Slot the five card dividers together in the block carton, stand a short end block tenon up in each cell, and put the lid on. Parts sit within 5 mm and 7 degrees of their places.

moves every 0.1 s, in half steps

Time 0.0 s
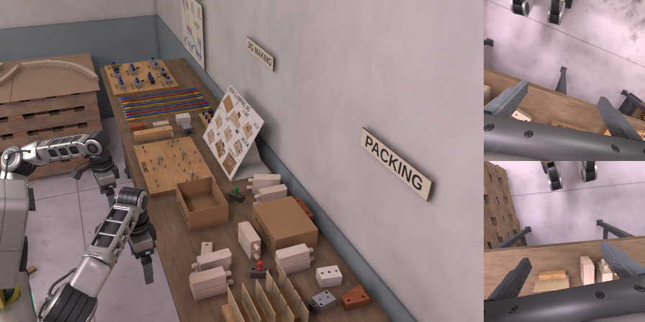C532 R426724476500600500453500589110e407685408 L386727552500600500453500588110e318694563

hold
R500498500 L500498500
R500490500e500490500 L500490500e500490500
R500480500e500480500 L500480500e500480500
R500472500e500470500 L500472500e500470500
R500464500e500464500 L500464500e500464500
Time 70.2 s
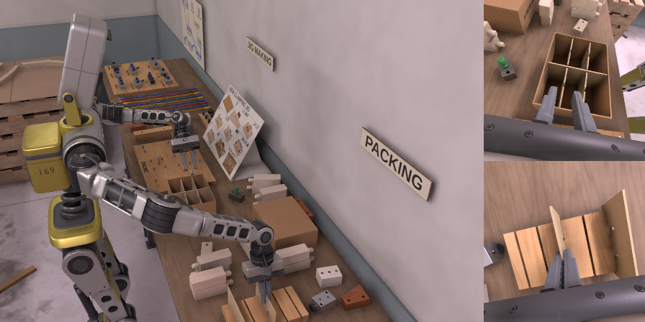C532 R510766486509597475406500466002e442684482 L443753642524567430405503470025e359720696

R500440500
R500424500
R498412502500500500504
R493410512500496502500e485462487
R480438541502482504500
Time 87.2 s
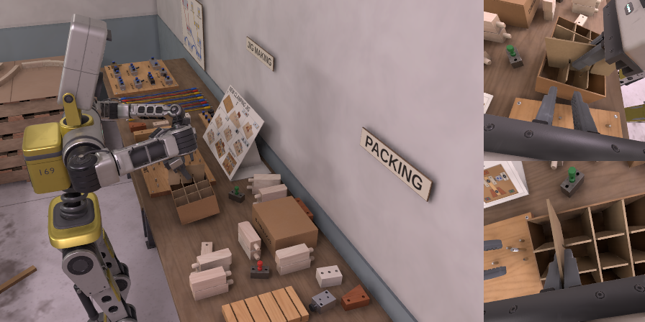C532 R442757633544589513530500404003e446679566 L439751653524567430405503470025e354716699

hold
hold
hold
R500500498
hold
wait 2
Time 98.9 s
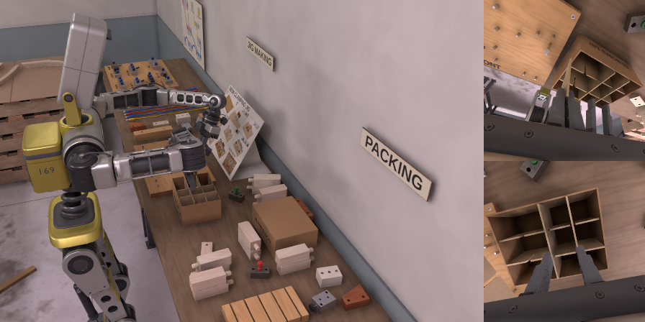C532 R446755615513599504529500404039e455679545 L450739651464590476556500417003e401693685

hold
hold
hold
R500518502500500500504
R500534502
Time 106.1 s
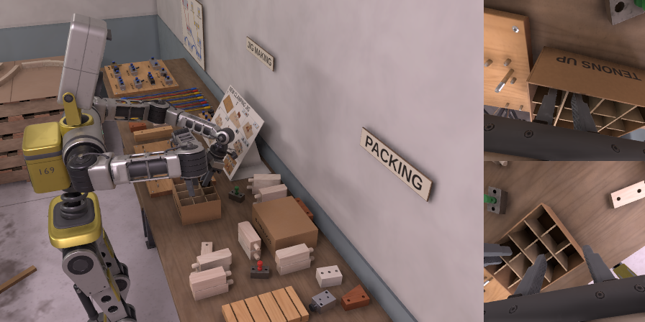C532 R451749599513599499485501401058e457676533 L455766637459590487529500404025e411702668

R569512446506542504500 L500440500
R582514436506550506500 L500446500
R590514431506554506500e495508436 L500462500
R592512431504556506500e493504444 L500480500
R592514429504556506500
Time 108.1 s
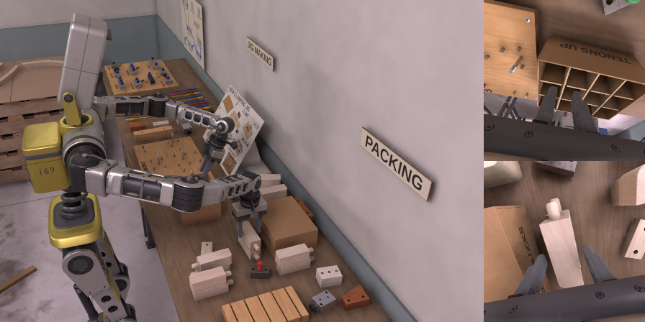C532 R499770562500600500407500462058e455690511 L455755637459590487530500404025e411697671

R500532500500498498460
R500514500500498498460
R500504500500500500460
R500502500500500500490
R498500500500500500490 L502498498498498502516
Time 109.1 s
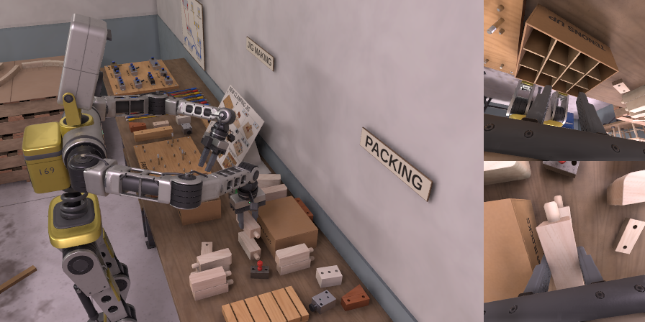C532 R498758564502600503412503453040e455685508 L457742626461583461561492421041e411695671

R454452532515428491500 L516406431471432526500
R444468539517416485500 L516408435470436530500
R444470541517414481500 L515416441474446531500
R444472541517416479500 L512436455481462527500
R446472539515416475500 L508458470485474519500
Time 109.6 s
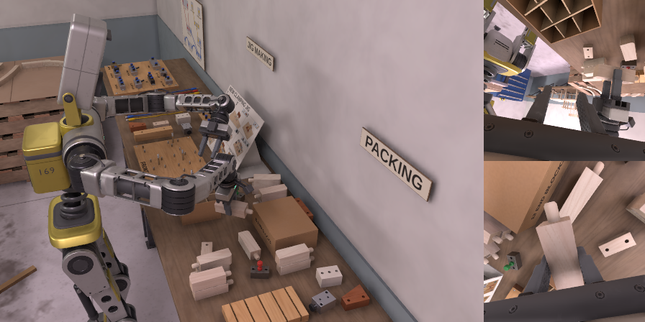C532 R483749574509597522472524407040e451682498 L461720611469562428592499461041e410695673

R444472539514416471500 L503480484
R444470541512418469500e489490477 L500494496498496502500
R444470541510420464500e493488486
R444472539510420462500e493492488
R444472539508422458500
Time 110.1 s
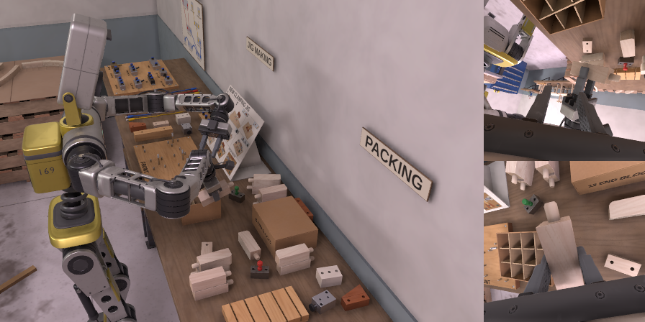C532 R467742585516590542552528420040e448680492 L461719610471559425593501464041e409695674

R446470539506424456500
R448470537506430456500
R454476532506440458500
R465482522504456468500
R477488515501472478500
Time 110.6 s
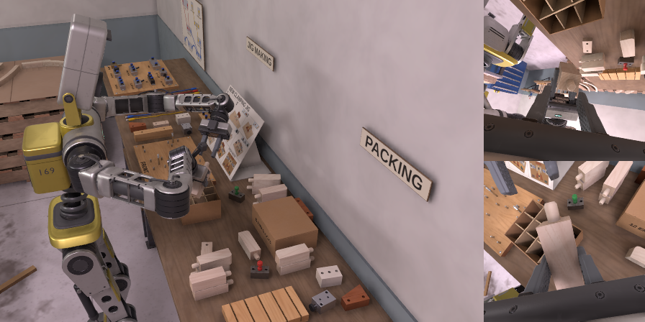C532 R455735593520581555592504461040e448679492 L461719610471560425593501464041e409695674

R489494509501486490500
R496498504e502492504
R500500500500500500500
hold
hold
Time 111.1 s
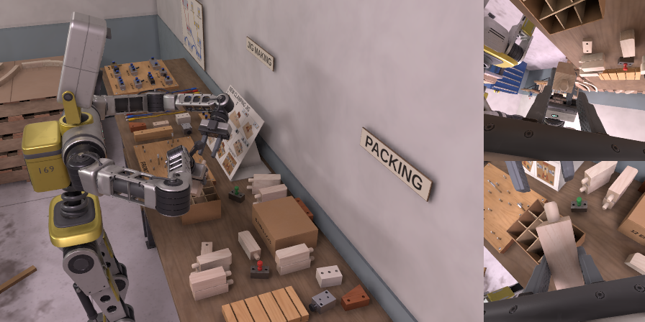C532 R455735594521580556594501465040e449678492 L461719610471560425593501464041e409695674

L496508492
L491518481
L487524475
L489522475
L491518481
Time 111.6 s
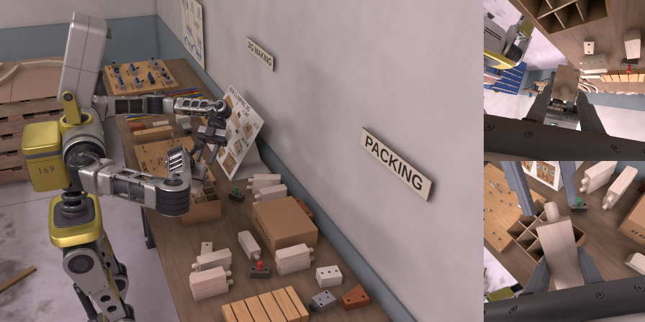C532 R455735594521580556593501464040e449678492 L459724605471560425593501464041e409697674

L495512488500498500460
L498504494
hold
L500500498
R500500500500500500518
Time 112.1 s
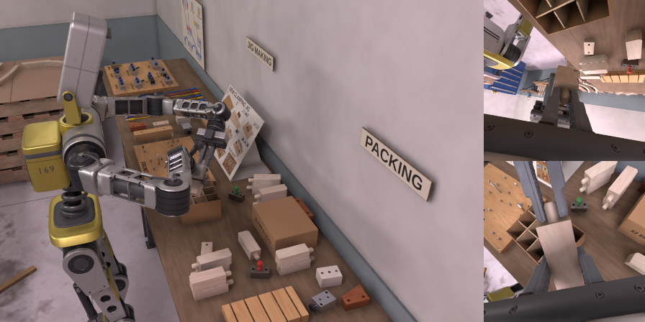C532 R455735594521580556593501464042e448678492 L458725604471560425594501465015e408698674

hold
hold
hold
R498498498
R495484490
R493468478
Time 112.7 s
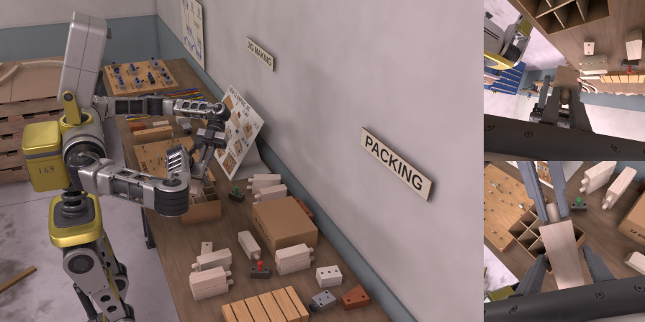C532 R454732593521580556593501464058e448678491 L458725603471560425594501465015e408698674

R494454462500506504500
R499452450499516512500 L500498502500502500500
R520484455499536528500 L497498514507506490500
R544524464496558542500 L496496530513514479500
R558544469493570548500e507506510 L495492554522524465500
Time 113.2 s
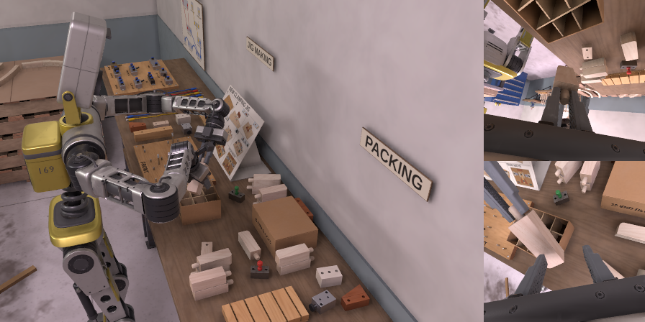C532 R460729582518586548574520436058e443675483 L458724608473568432590493458015e408696675

R560548469493574548500e511500519 L492490570532534456500
R560546467492578544500e513504519 L490486580539542450500
R562546467490580540500 L489482586543548450500
R562548467488580537500 L491482590546554456500
R560548467488582535500 L491484590548554463500
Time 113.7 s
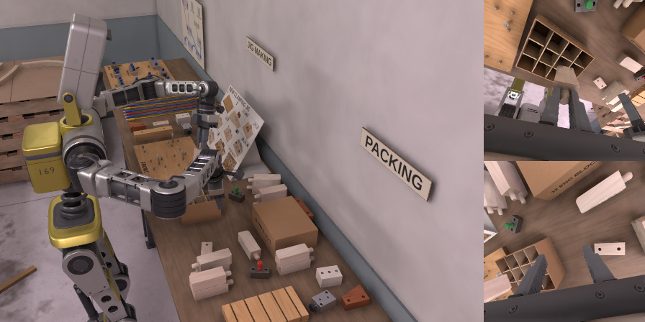C532 R476742573511595529501529404058e446677489 L455720631489596473556484419015e403684683

R560546467486584529500 L492496582546552470500
R560546467485584525500e520506537 L494512572541546478500
R560546469485586523500e522508543 L498528546527530487500
R562544469483586519500e522512547 L499536518510512495500
R556542469483580515500e519510549 L498528502
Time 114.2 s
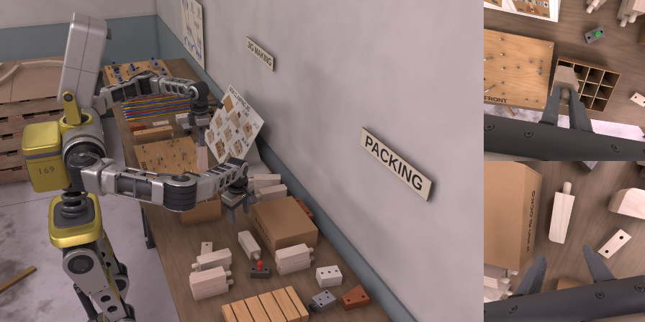C532 R492755564503600509427509432058e452680500 L454726643500600500530500404015e399681688

R550538473483570511500e518512547 L500510500500500500500
R539526480488554505500
R525516487492536504500
R512508493496518502500
hold
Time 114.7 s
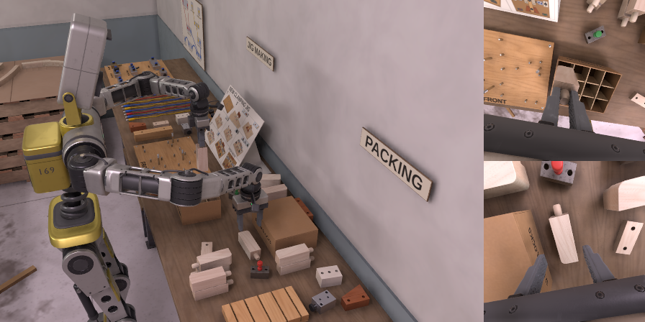C532 R500760560500600500407500463058e455683508 L454726643500600500530500404015e399682688

hold
R500500500
R500504500 L498504500
R500520500 L498520500
R500540500 L500538502500502500500
R498562502 L500560502
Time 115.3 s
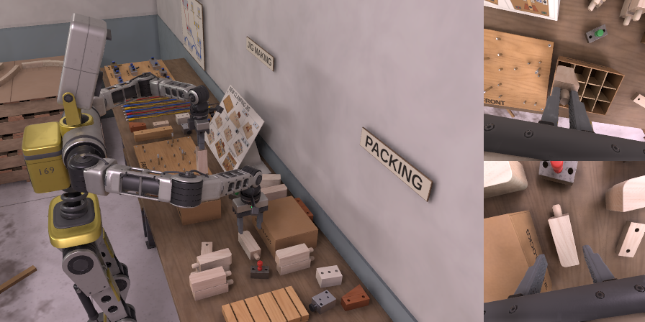C532 R500764560500600500407500463058e455685509 L454730643500600500529500404015e398684688

R498576504 L500574500
R498572502 L500582498
R500558500 L502580498
R500540500 L500566498
R500524500 L500548500
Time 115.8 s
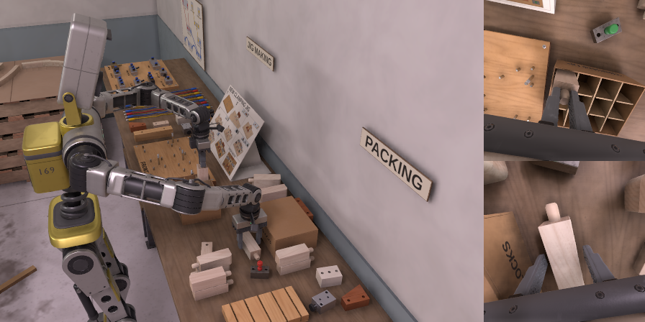C532 R500781560500600500407500462058e455694513 L454751643499600500529500404015e397693688

R498512502500498498500 L500534500
R500502502500498498460 L500528500500500500525
R500500500500500500460
R500500498500500500460 L500508500
R500500500500500500490
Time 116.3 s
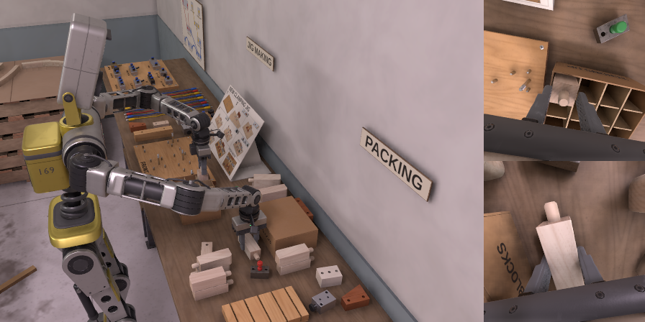C532 R499782561501600500408501462040e455695514 L454756643500600500529500404040e397696687

R500498500500500500490 L500498500
R500480500500500500490 L500482500
R500456500 L500462498498498502500
R502424500 L501438490492492504500
R498402502500496500500 L503424478484484507500
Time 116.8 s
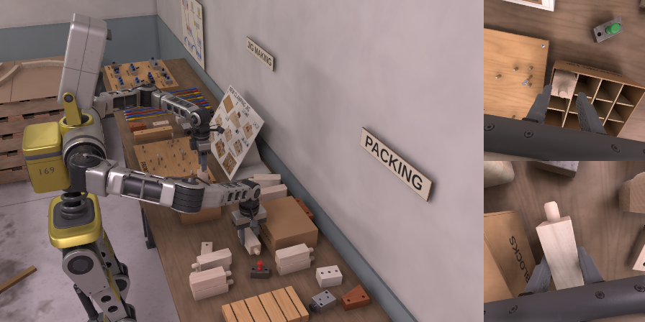C532 R499774561501600500408501462040e455690511 L454749642498600497531498405040e398693688

R483398513506476498500 L508430456471468516500
R467408524512450495500 L511444439461454524500
R454436534517428489500 L512450431456448532500
R444458543517414485500e484480461 L514450431456450538500
R440470545517410481500e488486469 L514448431458452544500
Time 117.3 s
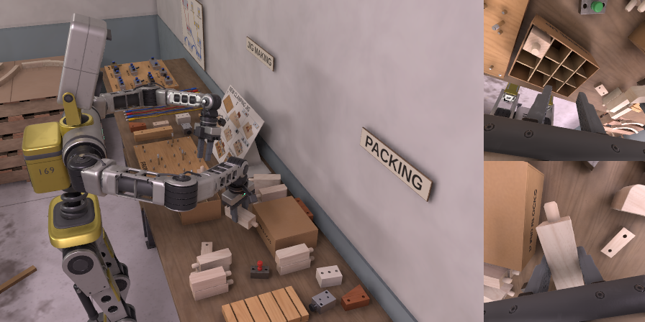C532 R490753568506599513438514422040e452681500 L457733627484590460568481429040e403693682

R442470545517410477500e486490467 L514448433459454546500
R442470545515410473500 L513450439463460546500
R440472545514412469500 L511456447470468542500
R440470545512414463500 L508466460478478533500
R440468543512414461500 L505478472485486523500
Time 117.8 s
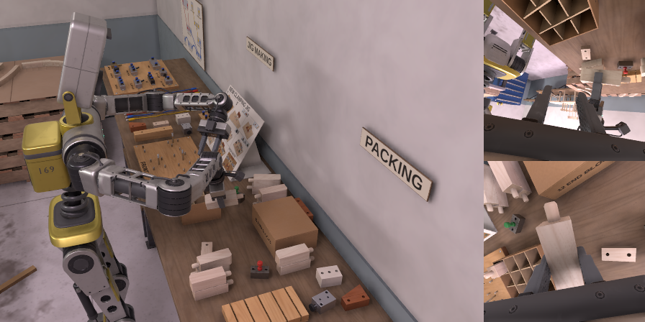C532 R474745580514593534521531407040e449679493 L461720612471564429592497461040e409695674

R440468545510416456500e493490488 L503488486491492512500
R442468545508418454500
R444470541505424452500 L500500502500500500500
R450472537504434454500
R460480528504450464500
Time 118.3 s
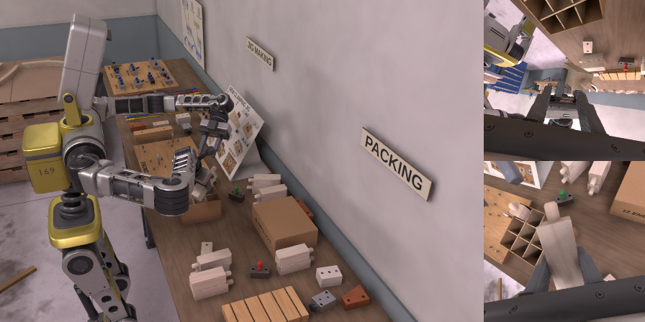C532 R458737591520583552586510450040e448677492 L461719610471560425593501464040e409696673

R475486519503466476500
R487492509503484488500
hold
hold
hold
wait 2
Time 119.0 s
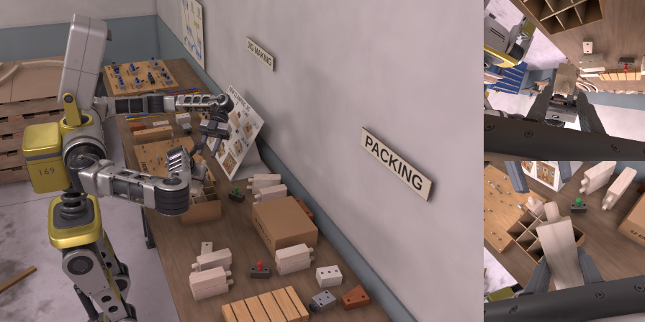C532 R455735594521580557593501464040e448677492 L461719610471560425593501464040e409696673

R500502500
hold
hold
hold
L497508490
L493516478
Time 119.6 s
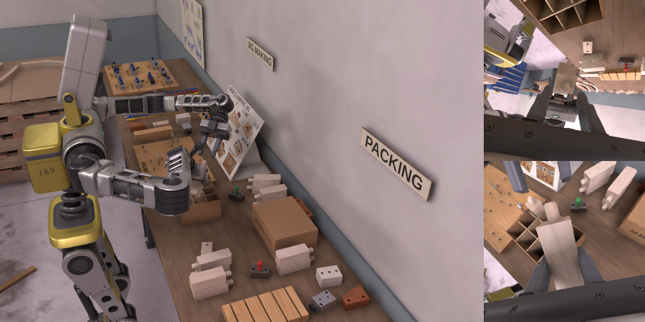C532 R455735594521580556593501464040e448678492 L461719609471560425593501464040e409697673

L492520472
L491520474
L493518480
L495512486500498500460
L498504492
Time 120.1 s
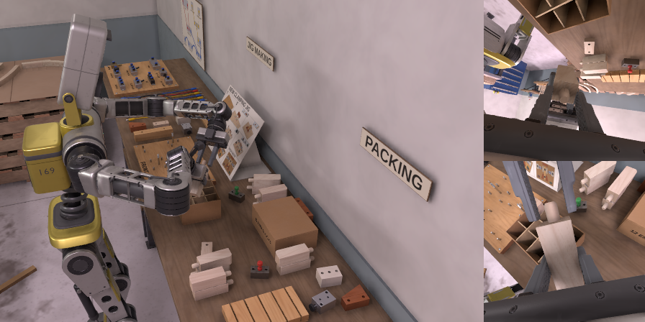C532 R455735594521580556593501464040e448678492 L459724603471560425593501464020e409700673

hold
hold
R500500500500500500518
L500500498500500500500
R500500500
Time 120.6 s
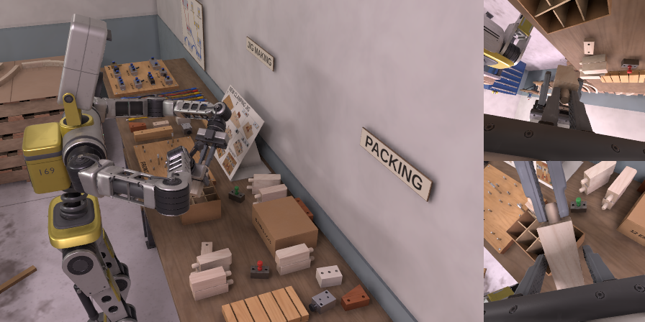C532 R455735594521580557593501464058e448678492 L459724603471560425593501464015e409700673

hold
R500498498
R495482488e493484490
R491466474
R491456451496504504500
R496462430491510510500 L498502502500502498500
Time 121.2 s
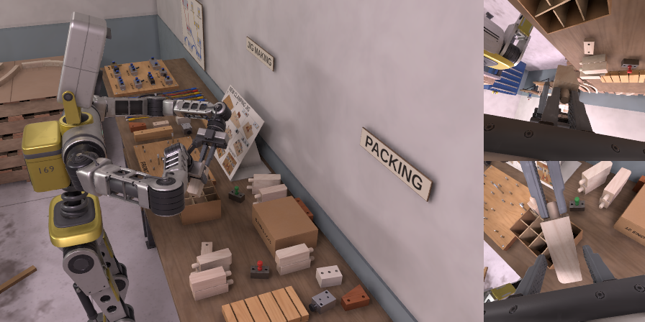C532 R453729588521581555593501463058e444674486 L459724603471560425593501464015e409699673

R513500411485522521500 L499498510507506490500
R527544399478534531500 L499494522513512479500
R538568392472542535500 L498492536524524465500
R540572388470544532500 L497490548532534456500
R540570386468546528500e483508483 L499486556537542450500
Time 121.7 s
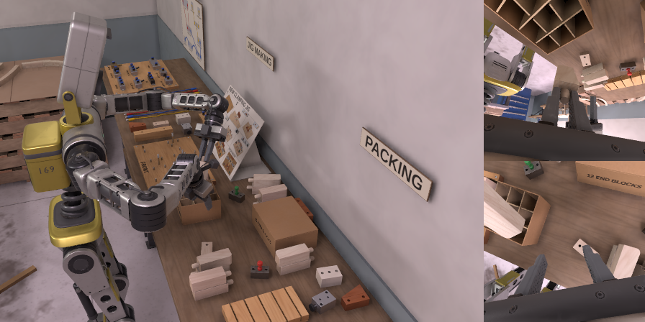C532 R461739561512594532575513435058e435677474 L458723610477578442584486448015e408692676

R538568386469548526500e489506489 L499484562541548452500
R538562394469546520500e494508494 L499482564544552456500
R533558404469542516500 L499484562548554461500
R526544427475532511500 L499496560546552468500
R517528451484520507500 L499512552541546478500
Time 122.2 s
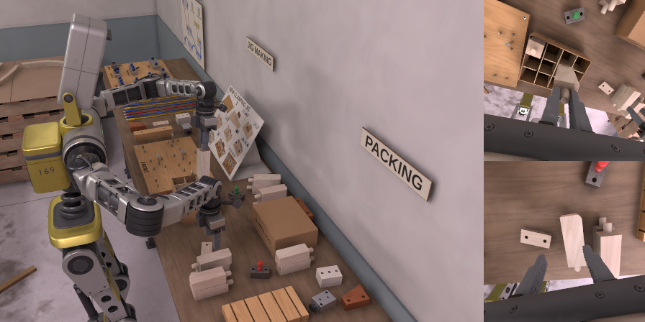C532 R470755534501600504542503409058e434679473 L458720627495599487543490410015e406680679

R509514476492510502500 L498530532527530487500
L499536514510512495500
L500526504
L500510500500500500500
hold
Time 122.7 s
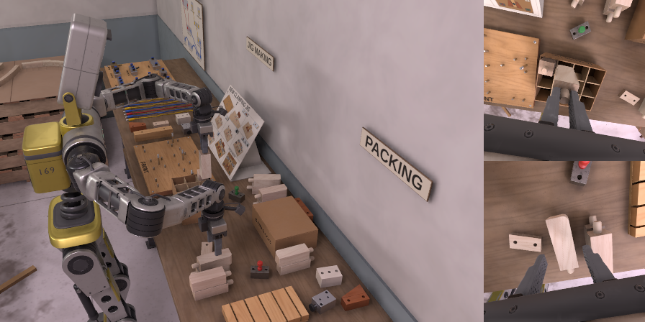C532 R471757531500600500537500407058e434679473 L458726632500600500530500404015e406681681

hold
R500500500
hold
R500512500 L500508500
R498534500 L500526502
R498556500 L500550504500500502500
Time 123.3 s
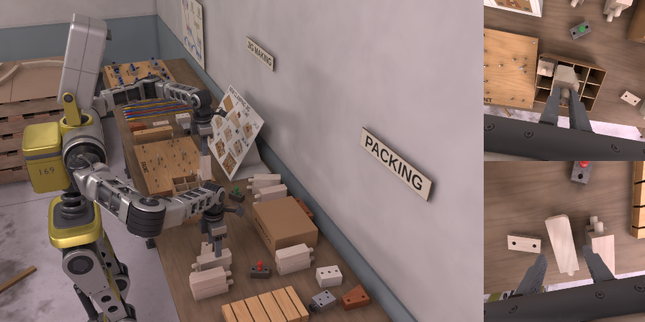C532 R471760531500600500538500407058e435680474 L458729631500600500530500404015e405683681

R500568502 L500568502
R498560502 L500580500
R498540500 L500582500
R500520500500500500500 L498572500
R502508500 L500556498
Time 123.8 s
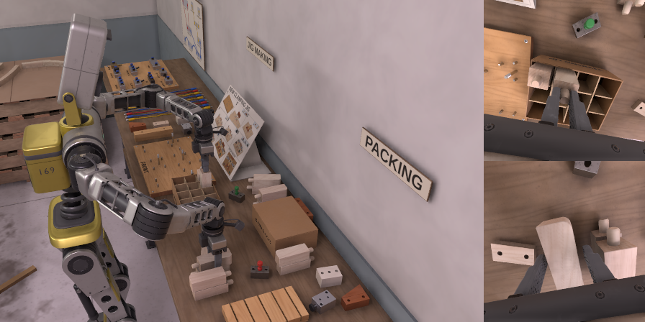C532 R470773531500600500538500407058e437684477 L458749632499600500530500404015e405692681

R500502500 L500542498
L500530500
R498500500500500500460 L500520500500500500525
R500500500500500500460
R500500500500500500460e504494504 L500504500
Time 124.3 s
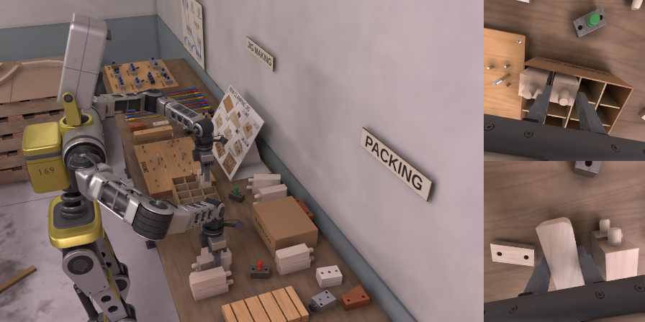C532 R470773532500600500538500407039e437684477 L458756631499600500529500404040e405696680

R500500500500500500490
R500490500500500500490 L500490500
R500472500500500500490 L500472500
R502444504500504502500 L498448494496504496500
R497420510502508504500 L495428480492512492500
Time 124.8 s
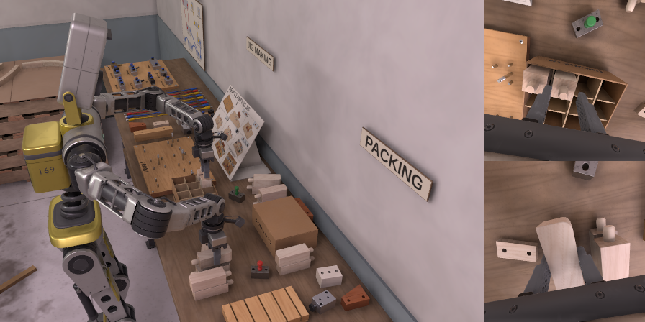C532 R471767532499600500537500407040e437682476 L458751631500600499528498404040e404693681

R490416530509524513500 L490426455487528483500
R483430557519548525500 L486436423480548471500
R478444579522564537500 L483446403476560459500
R475452585520568543500e525490527 L481446399478560453500e491498510
R475454585516568547500 L479446399483558449500e496496506
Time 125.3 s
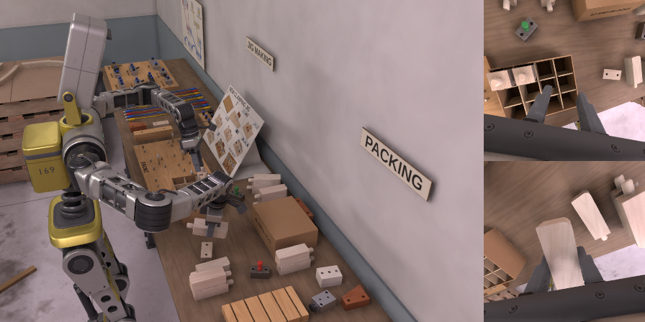C532 R466749547478596520491518402040e439678478 L454733611525594476483480403040e402690684

R475452585513566551500 L479444397485558445500
R476452581509562553500 L481446403489554445500
R480456575505554552500 L481450411493546448500
R483464561502542544500 L484458427494536454500
R488474543500530532500 L489470449498524466500
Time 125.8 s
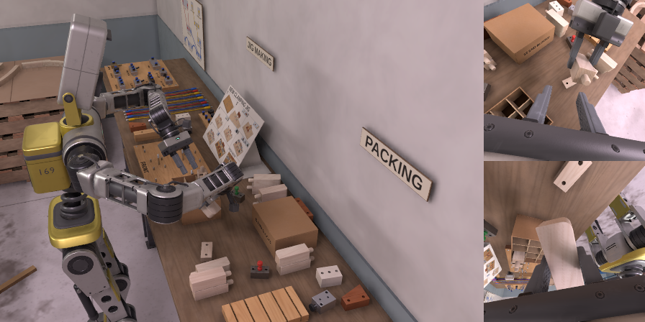C532 R460737568455578543436506423040e445679486 L449719586550572452435494424040e404691682

R493482526501518520500 L494482470499514480500
hold
L500500498
R500500500
hold
L504506496
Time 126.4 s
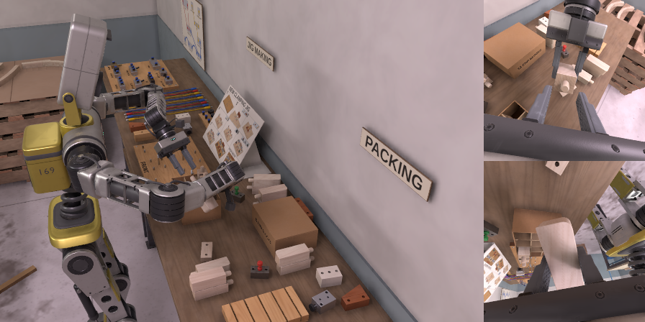C532 R459735571452574547430500429040e445679487 L448717582553568448430500429040e405691681

L511514489
L515522483
L519526481
L517522483
L513516489
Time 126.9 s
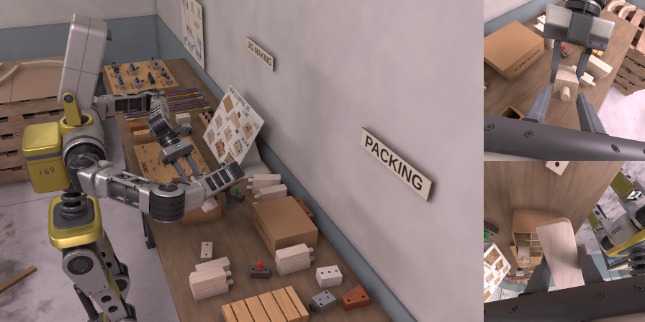C532 R459735571452574547430500429040e445679487 L452722578553568448430500429040e407695676

L506510492500500502460
hold
hold
hold
R500500500500500500518
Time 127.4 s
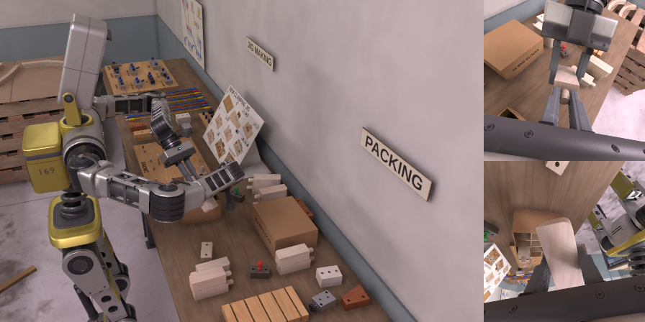C532 R459735571452574547430500429040e445679487 L453724577552568448430499429015e408695675

hold
hold
hold
R504494494
R513480487
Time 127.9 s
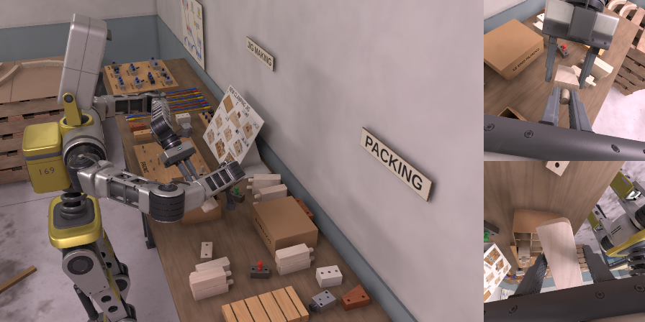C532 R460734570452574547430500429058e445679487 L453724577552568448430499429015e408695675

R525466473500498498500
R536456460500494496500
R535478450499480486500 L502498508500496506500
R527522441498460470500e498490498 L507498524501488516500
R519560437494444462500 L512496545502474532500
